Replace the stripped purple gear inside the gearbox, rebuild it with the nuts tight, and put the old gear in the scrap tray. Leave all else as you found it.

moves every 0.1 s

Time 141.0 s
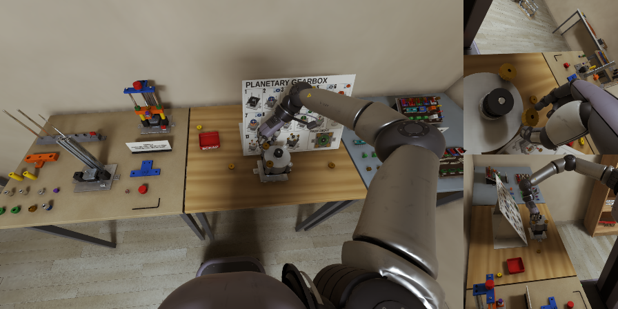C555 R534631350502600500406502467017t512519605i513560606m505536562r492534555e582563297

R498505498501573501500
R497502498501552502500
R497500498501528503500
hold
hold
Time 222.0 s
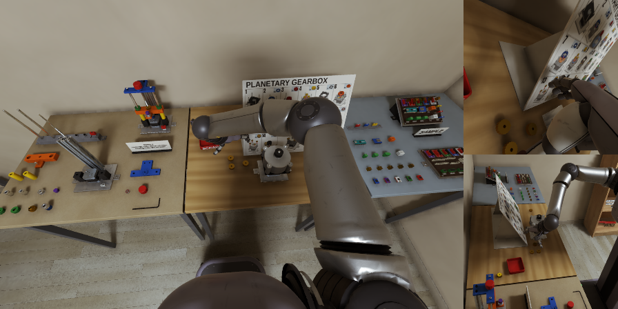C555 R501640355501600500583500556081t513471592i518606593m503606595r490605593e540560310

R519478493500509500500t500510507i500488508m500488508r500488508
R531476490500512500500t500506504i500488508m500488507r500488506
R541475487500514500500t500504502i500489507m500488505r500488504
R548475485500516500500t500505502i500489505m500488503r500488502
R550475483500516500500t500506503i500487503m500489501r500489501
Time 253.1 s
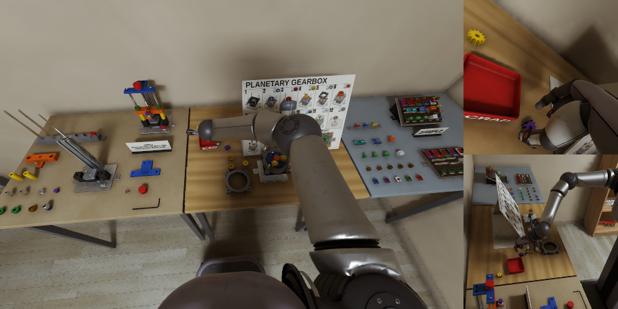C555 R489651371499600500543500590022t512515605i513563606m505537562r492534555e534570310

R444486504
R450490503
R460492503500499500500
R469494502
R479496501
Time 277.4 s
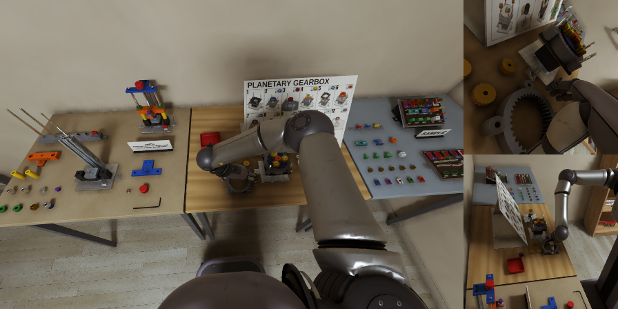C555 R509658329501600500600499507081t512478597i518600598m503601599r489602596e541569311

R500505499
hold
hold
hold
Rt500502501i500495503m500495503r500495503
Rt500512506i500488507m500487506r500487507
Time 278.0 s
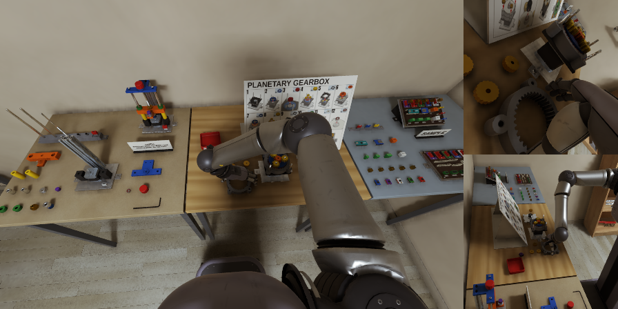C555 R509660329501600500600499507081t512478597i518600598m503600599r489601596e540570311

Ri500488507r500487506
Ri500488505m500488504r500488504
Rt500501501i500498501m500500501r500496501
Rt500506501i500491503m500497501r500494500
Rt500517503i500488503m500495501
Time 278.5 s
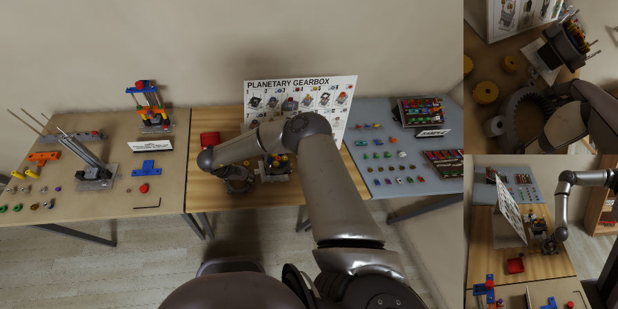C555 R509659329501600500600499507081t512485601i518591604m503590605r489587602e540570311

Rt501524504i499483504m500492501
R499498499r500496501
R499486499t499521503i499484504m500492501r500494501
R499471499
R500451499r501495501
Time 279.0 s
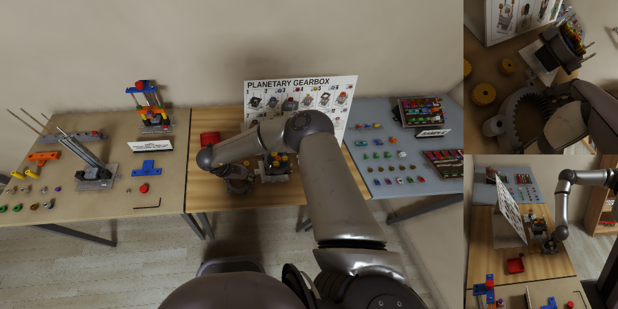C555 R509656328501600500600499507081t513487602i518589604m503589605r489585602e541567310

R501436500e519462496
R508428503
R519430506
R538447513
R553468519
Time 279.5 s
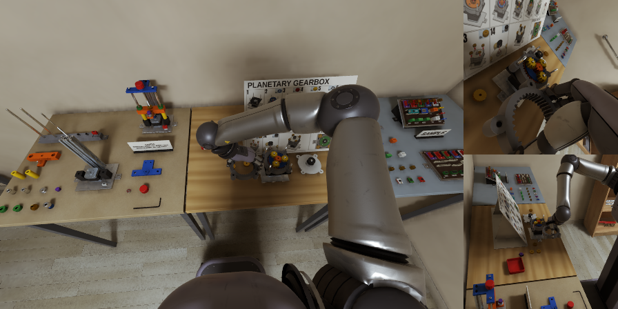C555 R515630331500600500600500507081t513487602i518589604m503588605r489585602e552551307

R560486522
R559495521t497521503m501493501
R552499519
R544500515
R534500512
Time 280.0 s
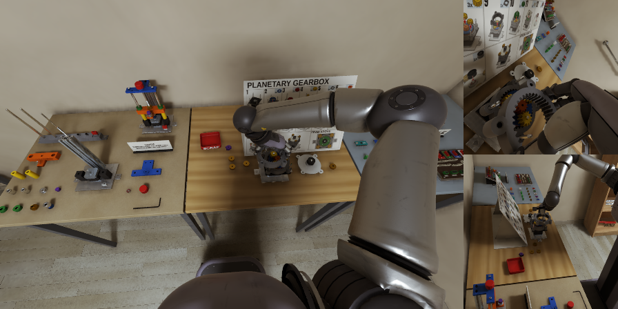C555 R538627339500600500600500507081t512487602i518589604m503589605r489585602e569548301

R525499509
R515499505
hold
hold
hold
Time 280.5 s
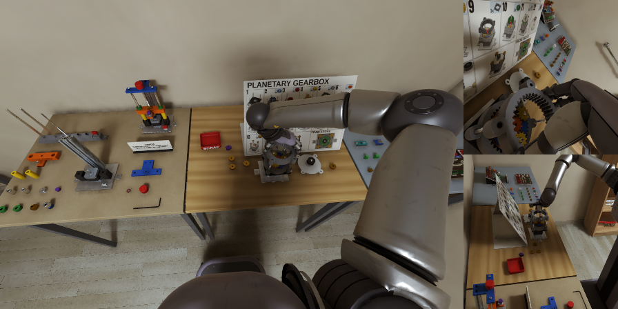C555 R544627342500600500600500507081t512487602i518589604m503589605r489585602e573548300

R500505499503500498500
R500510499505500497500
R500510499
R499505499
R499501499501500499500
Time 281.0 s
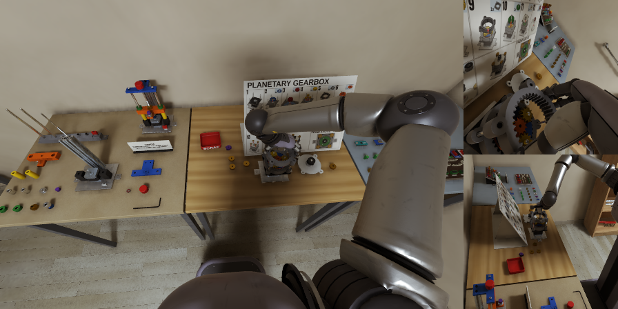C555 R545630342503600504600497507081t512487602i518589604m503589605r489585602e572549300

Rt500521503i498485503
hold
hold
hold
R499500499
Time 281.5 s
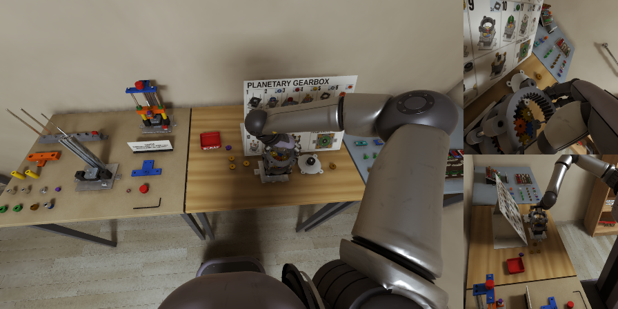C555 R545630342503600504600496507081t513488602i517589604m503589605r489585602e572549301

R499504499
R499508499
R499510500
R499511500e501509502
R500511500
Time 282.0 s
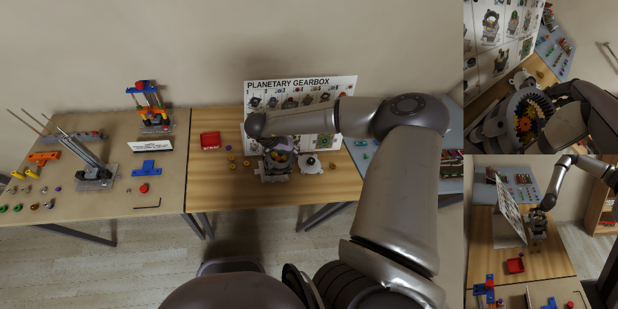C555 R545633342503600504600496507081t512488602i517589604m503589605r489585602e571551301

R500511499
hold
hold
Rt499522503i499487503m500494500r502494501
hold
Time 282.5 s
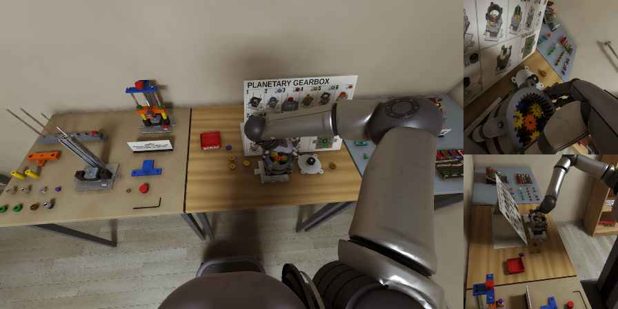C555 R545636342503600504600496507081t512487601i518589604m503589605r490585602e571553302

hold
R500502499
R500504499
R500506499
R500506499
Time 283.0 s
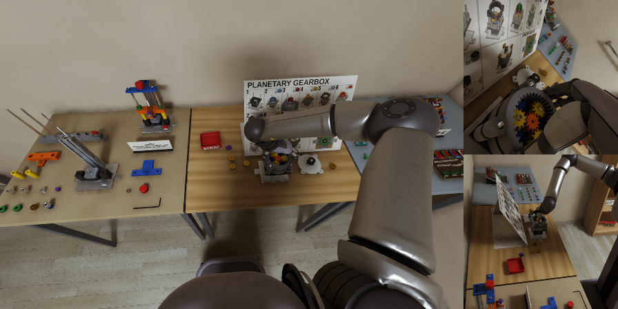C555 R545638342503600504600496507081t512488601i518589604m503589605r490585602e571554302

R500505499
hold
hold
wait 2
R500500499500500500500t500511503i499494502m500497501r500497501
Rt499500500i500499500m500499500r500500501
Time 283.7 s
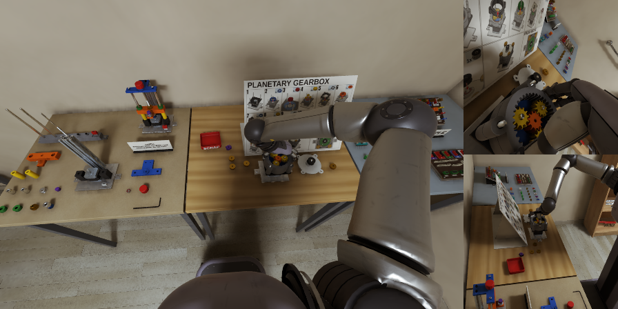C555 R545639342503600504600497507081t512487601i518589604m503589605r490585602e571554302

R499499499t500499499i500501499m500502500r500502500
R499499499t500498499i500503498m500503499r500503500
Rt500497498i500504497m500504498r500504499
Rt500493496i500509495m500511493r500511495
Rt500492495m500510494r500511494
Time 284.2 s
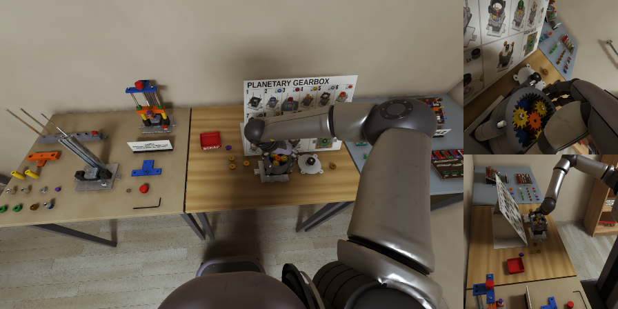C555 R545639342503600504600497507081t512482599i518593601m503594603r490591601e571554303

Rt500496498i500506497r500511494
Ri500503498
hold
hold
hold
R499495500
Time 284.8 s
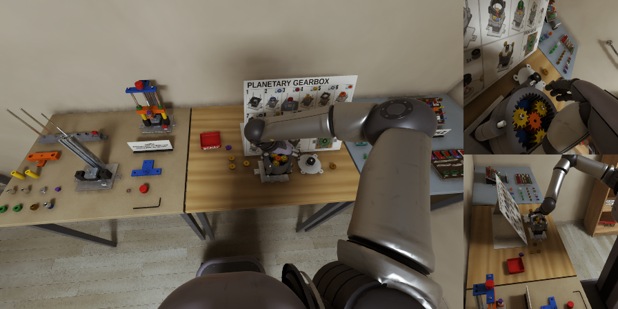C555 R545639342503600504600497507081t512478597i518600597m503601598r490601595e571554303

R499487500
R499480499499500501500
R499475499497500502500
R499477499496500503500
R499485500
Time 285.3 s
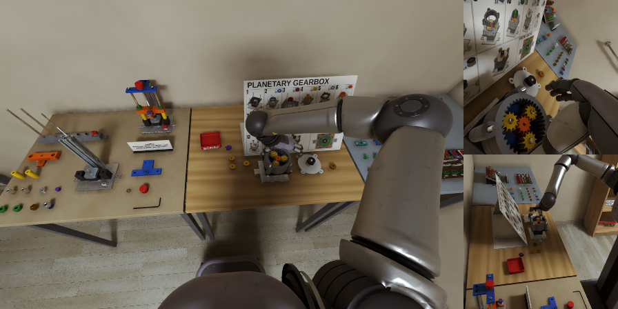C555 R545632342501600502600499507081t512478597i518600597m503601598r490601595e573551301

hold
hold
hold
hold
R511500501t500507504i500493505m500492505r500491505
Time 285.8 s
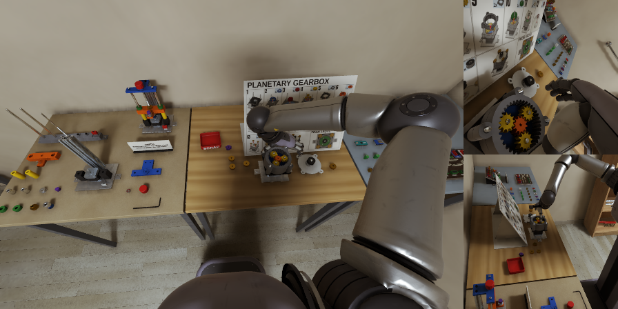C555 R545630342500600500600500507081t512478597i518600597m503601598r490601595e573550300

R525502503t500512506i500489507m500488507r500488507
R543503506i500489507m500488507r500488506
R555505509i499486504m500488503r500489503
R562506510t501505502i499486502m500488501r500489501
R564507510t501510502i500488501m500488500r500488500
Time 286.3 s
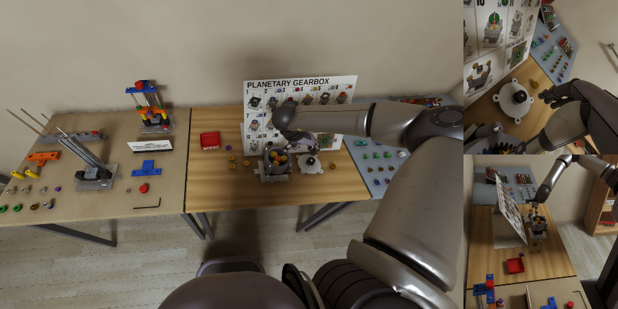C555 R565632346500600500600500507077t513491604i517580607m503583605r490583602e582551295

R559510509i500493499m500488500r500488500
R551515508500500499500i500493499m500488500r500488500
R536522505t500508500i500498500m500495500r500495500
R522526503t499511500i500496500m500495500r500496500
R510525501t500501500i500499500m500499500
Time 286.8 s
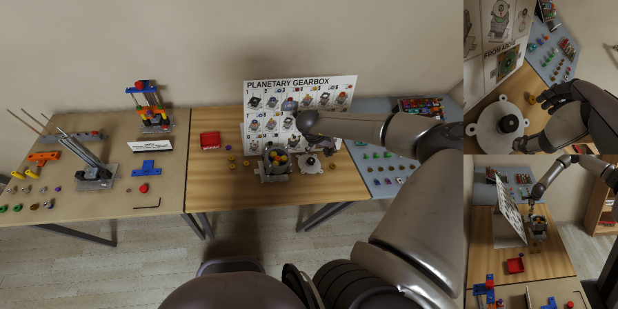C555 R582640349500600500600500507053t513505605i517572606m503571605r490571602e588555290

R504522500t500506500i500493499m500496499
R501514499t500503500i500497500m500499500
Rt500502499
Rt500502499
Rt500505500i500496500m500498500
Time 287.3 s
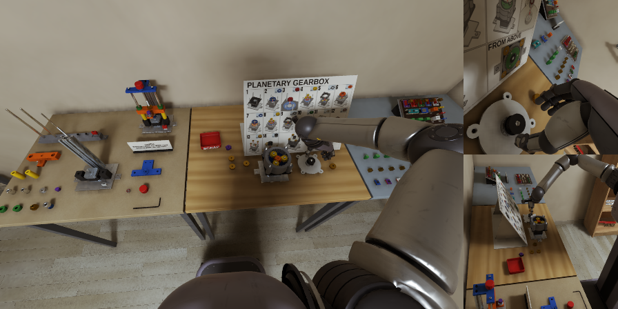C555 R583645349501600500600499507048t513508604i517569606m503569605r490570602e588558292

Rt500502500i500501500m499500500
Ri500501500m500501500
Rm500501500
hold
R499498500
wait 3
R498507500500501500500
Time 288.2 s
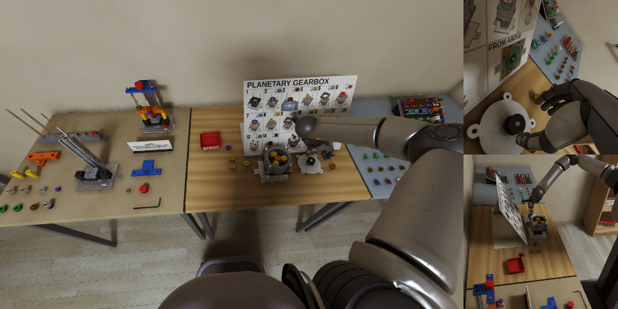C555 R583645349501600500600499507046t513510604i517569606m503569605r490570602e588558292

R498516500500502500500e497513505
R498522500e495515507
R499522500
R499519499
R499514499
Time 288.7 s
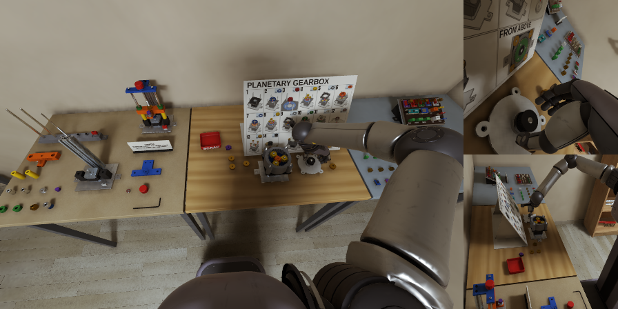C555 R582652349500600500600500505046t513510604i517569606m503569605r490570602e586562294

R499509499
hold
hold
hold
hold
Rt500509500i500492500m500492500r500492500
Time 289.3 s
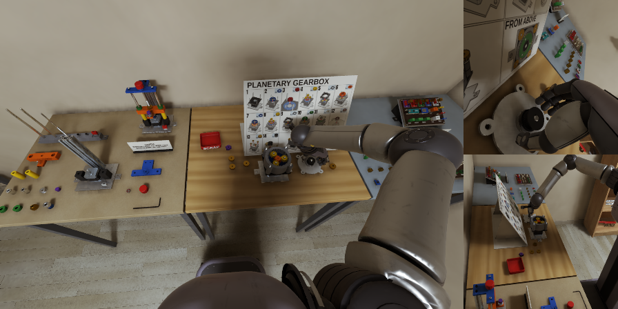C555 R582655349500600500600500505046t513510604i517569606m503569605r490570602e585564295

Rt500512500i500488500m500488500r500488500
Rt500512500i500488500m500488500r500488500
Rt500511500i500491500m500489500r500489500
Rt500503500i500494500m500495500r500495500
Rt500500499i500498500m500500499r500494500
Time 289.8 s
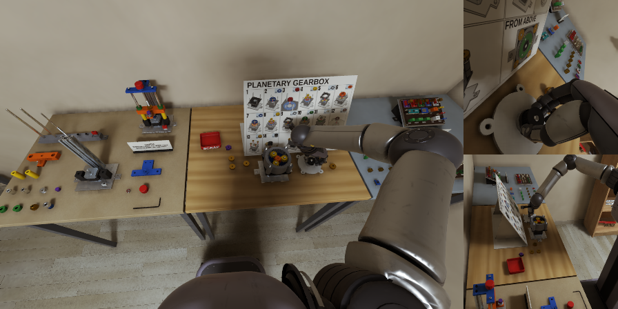C555 R582655349500600500600500505022t513521605i518556606m503556606r490555602e585564295

Rt500506498i500495498m500499499r500496500
Rt501514496i500493497m500498498
Rt501515496i500492497m500497499
Rt501510497i500494498
R499491499i499493498m500496499r500499500
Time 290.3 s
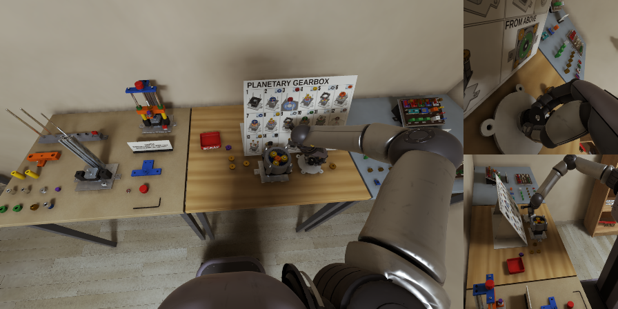C555 R582655349500600500600500505020t513523604i518555605m503556605r490551602e585564295

R499477499t501509498
R499459499
R499442499
R494431498t501512497i500492498
R484427496t501513497i500491498m501496499
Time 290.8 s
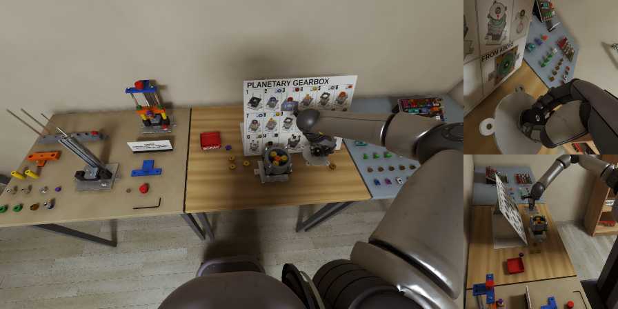C555 R582638349500600500600500505020t513523604i517555605m503556605r490550602e589555290

R467438493t501515496i500490498m501495499
R448459490
R437479488499499500500
R434492487i499490497m500494498e473494520
R440499488
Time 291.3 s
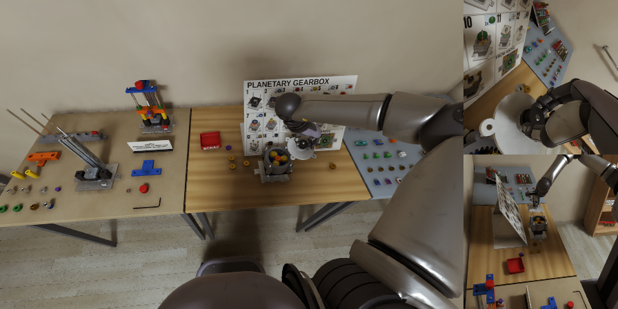C555 R560622345500600500600500506019t513524604i518555606m503556605r490550602e584547292

R448501489
R457501491500500500500
R466500492
R477500495
R487500496
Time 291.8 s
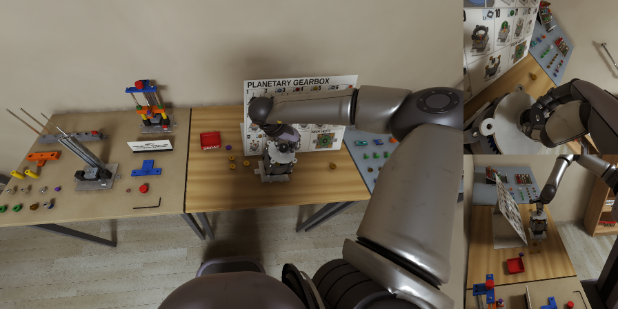C555 R545622342501600500600499506019t513523604i517555606m503556605r490550602e574546298

hold
hold
hold
R498504500498499497500
R498508501496499494500
R498508501
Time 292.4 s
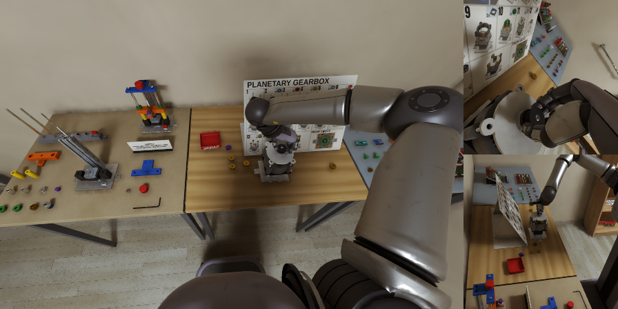C555 R544624342503600498600497507019t513523604i517555606m503556605r490550602e572547300

hold
R499501499
hold
hold
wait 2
R499499499500500499500
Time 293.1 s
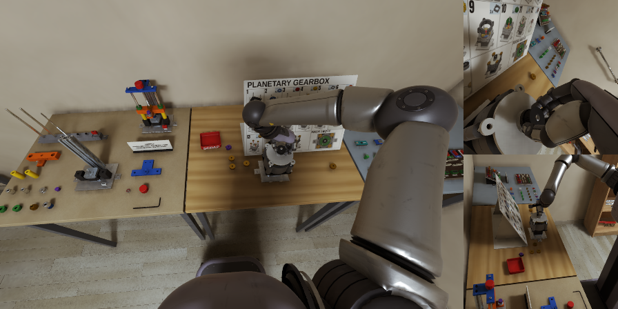C555 R544625342506600496600495507019t513523604i517555606m503556605r490550602e570547301

R499500499
R499503499
R499506499
R499508499
R499509499
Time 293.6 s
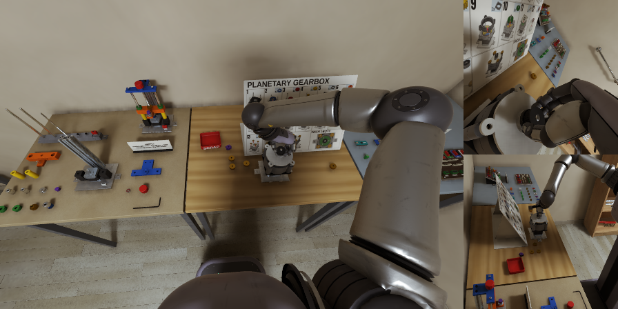C555 R544627342506600496600494507019t513523604i517555606m503556605r490550602e569548301

R499509499
R499507499
R499504499
R499502499
hold
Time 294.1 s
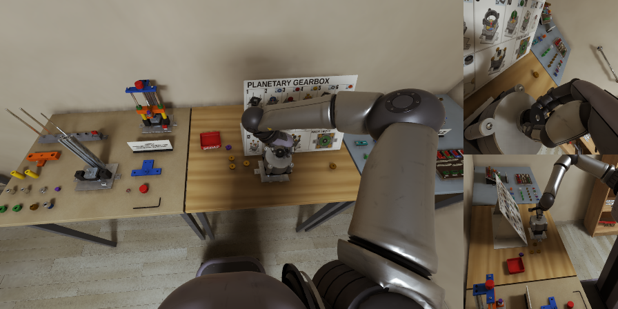C555 R544630342506600496600494507019t513523604i517555606m503556605r490550602e569550302

hold
hold
Rt500507499i500495499m500497499
Rt499500500i500499500m500499500
Rt500499500i500502500m500502500r500502500
Rt500498500i500503500m500503500r500503500
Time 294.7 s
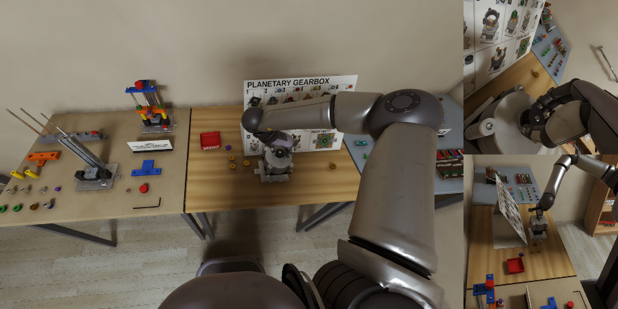C555 R544630342506600496600494507023t513521604i517557606m503557606r490551602e569550302

Rt500497500i500504500m500504500r500505500
Rt500492500i500509500m500508500r500511500
Rt500489500i500511500m500511500r500516500
Rr500514500
hold
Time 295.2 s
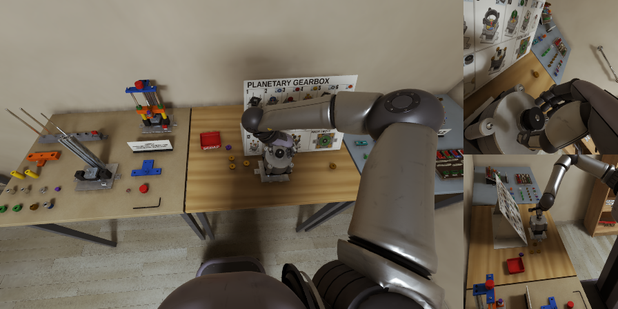C555 R544630342506600496600494507045t513511604i518568606m503569606r490568602e569550302

hold
hold
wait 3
R499493499
R499484499501500501500
R499476499502500503500
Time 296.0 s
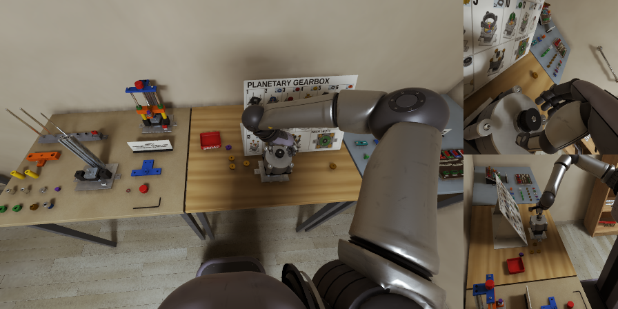C555 R544628342506600497600494507047t513510604i518569606m503569606r490569602e569549302

R500472499503500505500
R500475498503500505500
hold
hold
hold
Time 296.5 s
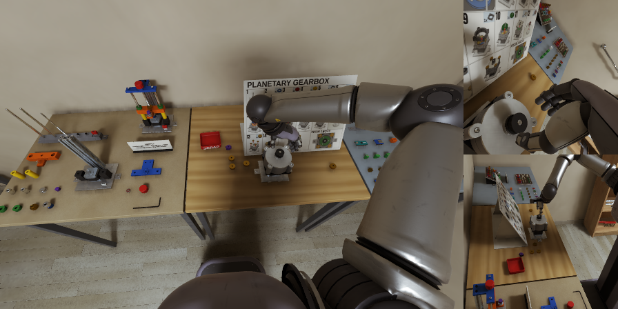C555 R544620342501600500600499507047t513510604i518569606m503569606r490569602e573545298

hold
hold
Rt500498500i500503500m500496498r500499500
Rt500492501i498510501m501484491r500487496
Rt500485500i496516499m501473476r501470482
Rt500482499i495516498m502472466r502467465
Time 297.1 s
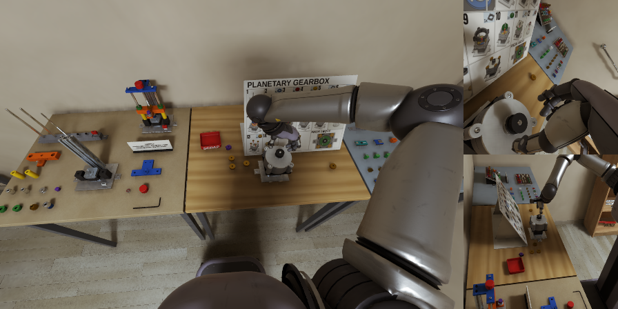C555 R544620342501600500600499507051t512503605i516578606m505554596r490556598e573545298

Ri498511497m500482468r502478458
Rm500492479r501493472
Ri499502499r500499486
Rm501500496r500500495
hold
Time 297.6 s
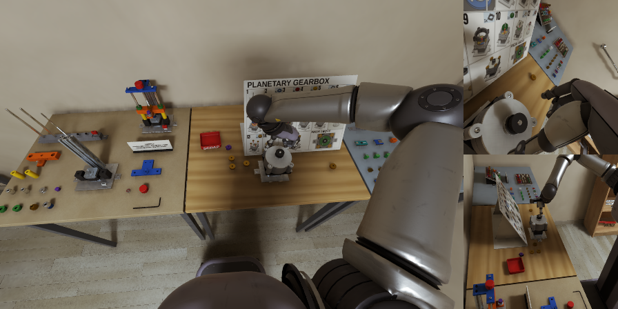C555 R544620342501600500600499507059t512490603i513587605m505536563r491534556e573545298

Rr500500499
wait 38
R507497500500503500500t500511501i499493501
R518497501501505500500t500516501i499488501
R534505501501509500500t500515501i500488500
R547517502500512500500t500512500
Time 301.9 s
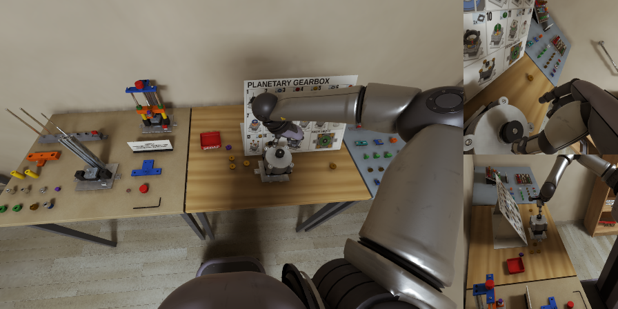C555 R548620342501600500600499503043t513501605i512577607m506537563r491534556e577545296

R557527502500514500500t500512500i500494499
R562533502500515500500t500506500i500489500
R564535502500515500500t500504500i500495500e524523489
R564535502500515499500t500502500i500495500e520524491
R562534502500515499500t500502500i500497500
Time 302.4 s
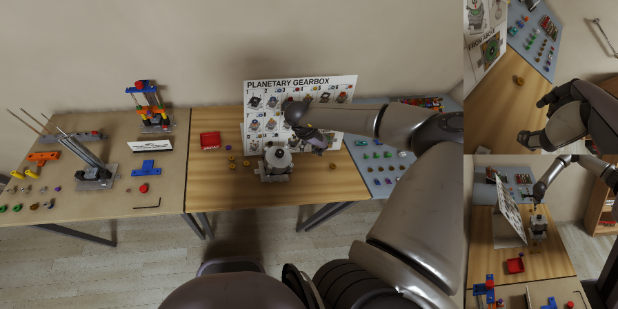C555 R575634343500600500598500481026t513513605i513566605m506537563r491534556e586553292

R560533502501514499500t500503500
R555530502501513500500i500496500
R550526501501512500500t501509499i501491499m500500498r500500498
R543522501500510500500t500501500i500499500m499500500r500499500
R536518501500508499500i500502500
